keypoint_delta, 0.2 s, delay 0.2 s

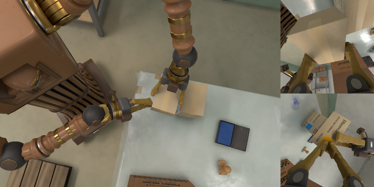R 32 771 114, 89 37 26, 27 -90 35, 0. L 105 759 138, -13 90 -40, 95 0 -31, 94. Camera 985, 0 98 19, 100 0 0

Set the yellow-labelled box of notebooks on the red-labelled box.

R556500467505495493506486495 L548495472505499510517500485
